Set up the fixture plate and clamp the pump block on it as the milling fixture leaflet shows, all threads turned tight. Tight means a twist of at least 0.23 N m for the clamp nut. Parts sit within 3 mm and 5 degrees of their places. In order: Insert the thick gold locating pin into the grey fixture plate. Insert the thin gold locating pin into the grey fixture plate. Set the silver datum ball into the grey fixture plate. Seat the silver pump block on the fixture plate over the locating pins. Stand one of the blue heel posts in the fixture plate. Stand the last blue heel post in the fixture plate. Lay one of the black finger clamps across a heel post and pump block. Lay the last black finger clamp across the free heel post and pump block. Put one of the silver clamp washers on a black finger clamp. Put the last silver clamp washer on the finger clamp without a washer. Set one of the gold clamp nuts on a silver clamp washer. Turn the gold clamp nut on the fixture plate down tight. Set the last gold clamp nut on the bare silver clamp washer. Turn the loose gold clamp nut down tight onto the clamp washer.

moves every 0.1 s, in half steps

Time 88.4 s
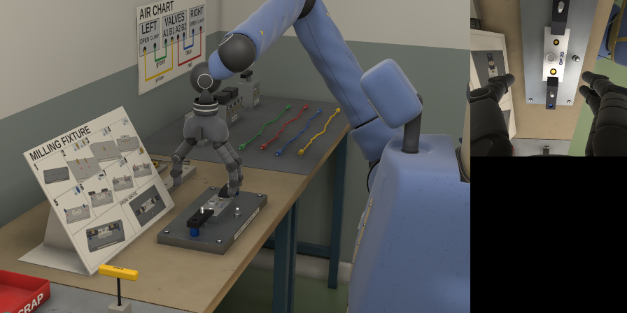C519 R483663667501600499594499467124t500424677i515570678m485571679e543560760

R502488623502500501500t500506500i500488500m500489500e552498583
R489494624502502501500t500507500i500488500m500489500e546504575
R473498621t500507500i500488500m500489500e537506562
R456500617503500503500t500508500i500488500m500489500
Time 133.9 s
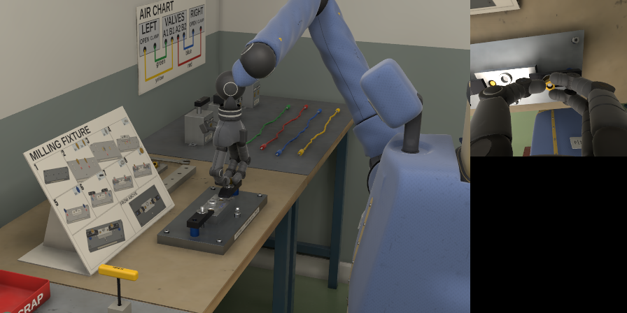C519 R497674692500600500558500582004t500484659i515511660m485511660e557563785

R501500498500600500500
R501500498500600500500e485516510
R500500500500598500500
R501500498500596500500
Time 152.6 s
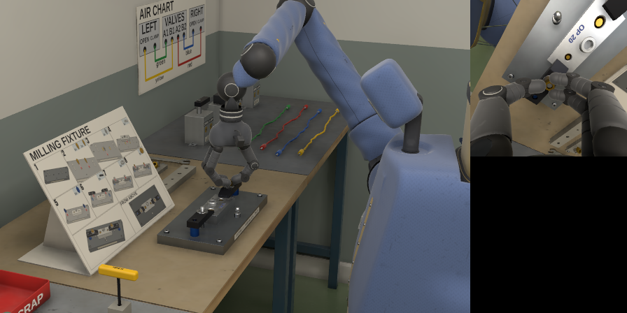C519 R498675693500600500404500473004t500484659i515510660m485511660e546574792

hold
Rt500505498i500498499
Rt500502499i500499499m500499499
Rt500499500i500501500m500501500
R501500496501492498500t500498500i500502500m500502500
R501500498501460498500t500497500i500503500m500503500
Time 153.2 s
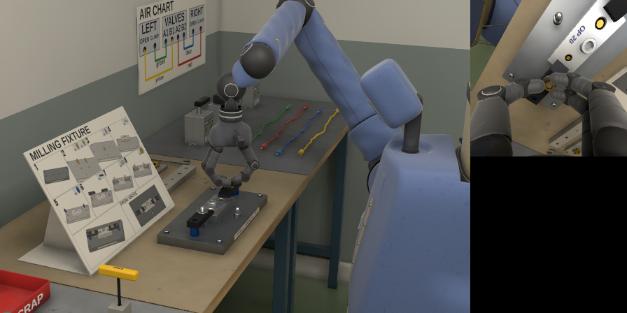C519 R498675693500600500405501468007t500482659i515512660m485512660e545574792

R501498498500424500500t500496500i500505500m500504500e509492498
R501498498500408500500t500491501i500511500m500511500
R501496498500406500500t500493500i500509500e514488495
R501498498500406500500t500497500m500507500
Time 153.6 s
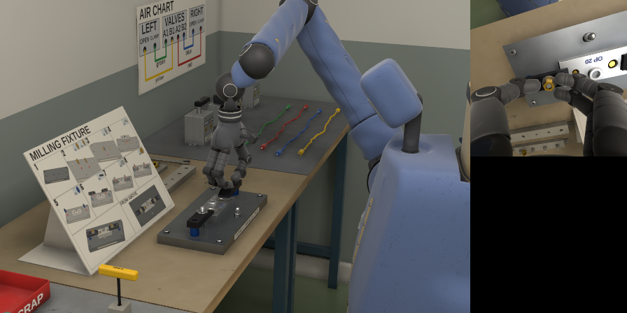C519 R497675693501600500446501416025t500474659i515521660m485522660e548572791

R501498498501406502500t500501499e514490495
R501498498501406502500
R501498498500404500500e514488495
R501498498501402498500
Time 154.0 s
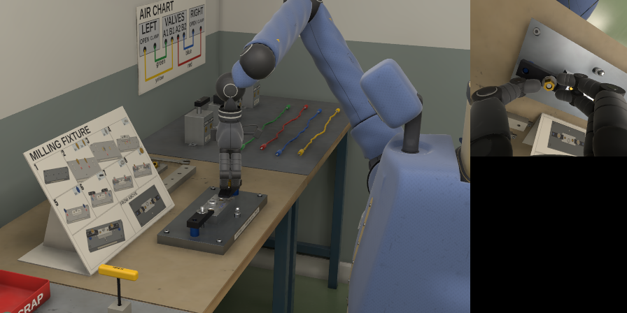C519 R497675693500600500515500401024t500476658i515522660m485523660e551569790

R499496498500402500500e514488493
R499498498500402500500
R501498498502402501500e514488493
R501498496501402502500
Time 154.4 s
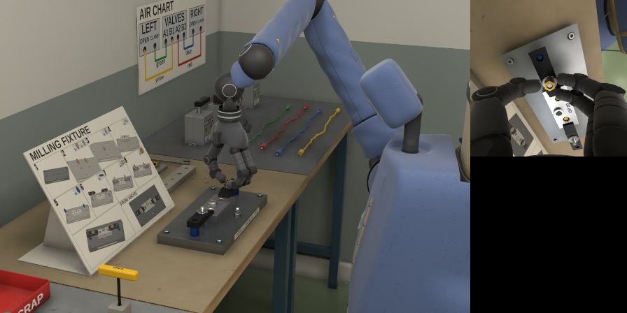C519 R497675693500600501578500437024t500476658i515522660m485523660e553566787

R501498496499402502500e517486492
R501498496500402500500
R501498496502402501500
R501498496500402500500e515488492
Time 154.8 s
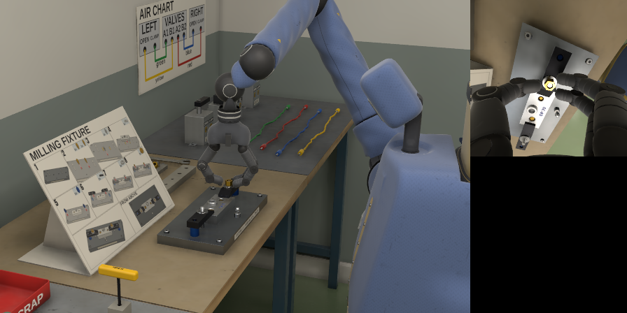C519 R497675692500600501600500505024t500476658i515522660m485523660e556563785

R503496497500402500500
R503496497500402500500e517488490
R503498497500400500500
R503498497499400502500e517486490
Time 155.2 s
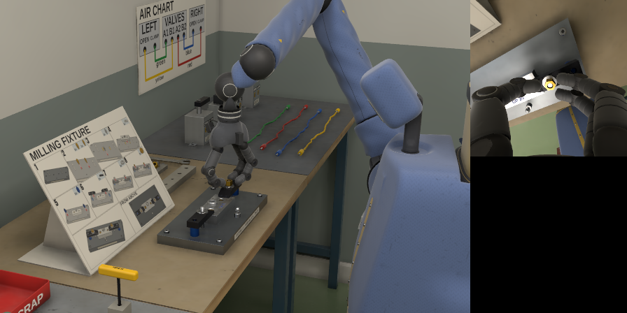C519 R497675692501600500570499572024t500476658i515522660m485523660e560560782

R502498499499402502500
R505496497502402501500
R504496499502402501500e518488486
R503496497500402500500
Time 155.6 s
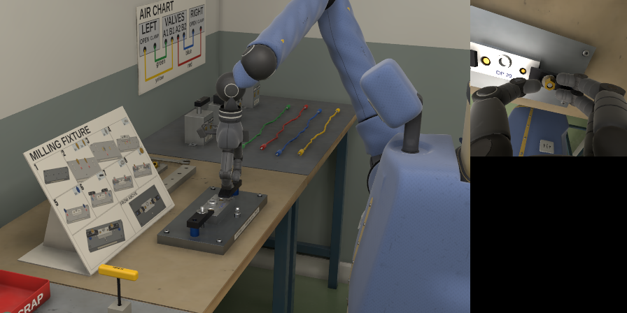C519 R497675692500600501503499600024t500476658i515522660m485523660e564556779

R503498497500402500500e520488489
R502498499500402500500
R502498499500406500500
R502498499500424500500e492508512
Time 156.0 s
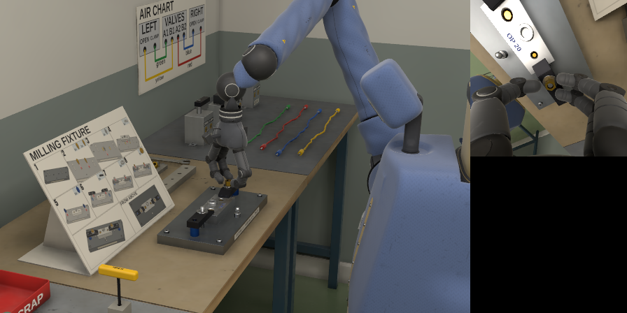C519 R498675692500600501438500578024t500476658i515522660m485523660e568554777

R502498499500446500500e474522528
R501498498500472500500
R501498498
hold
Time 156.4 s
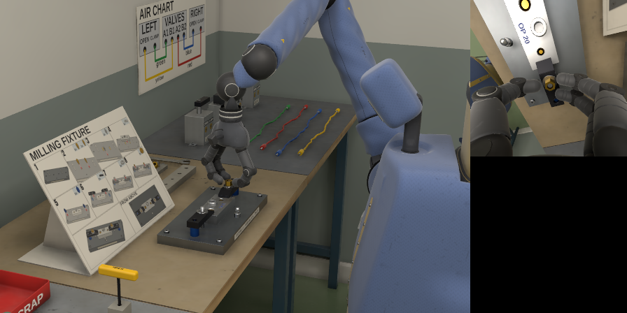C519 R498675692500600500425500566024t500476658i515522660m485523660e564556780

hold
R501498498500496500500t500506500i500495500m500495500
R500498500500490500500
Rm500495500
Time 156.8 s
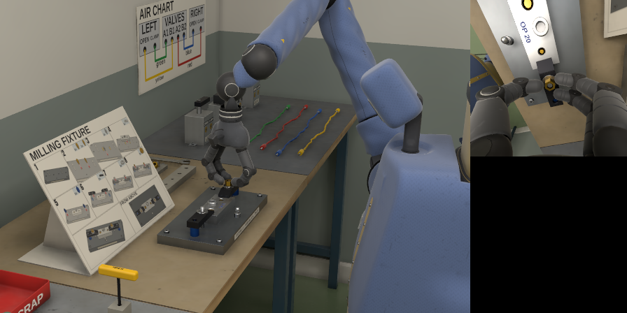C519 R498675692500600500422500562016t500481658i515518660m485519660e565556780

R501498498t500503500i500495500m500495500
Rt500502500i500495500m500495500
Rt500503500i500495500m500495500
Rt500499500i500495500m500495500
